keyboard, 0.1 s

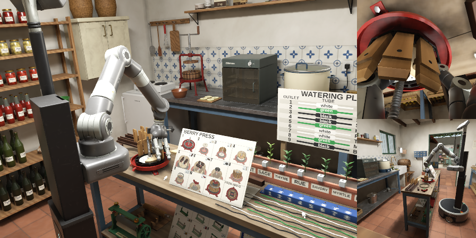R -186 712 1640, -17 98 -7, 41 0 -91, 30, tips 0 -28 175, 30 124 158, 0 25 178, -30 124 158. Base. Camera 799, -2 30 95, 100 8 0

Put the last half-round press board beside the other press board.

> r14
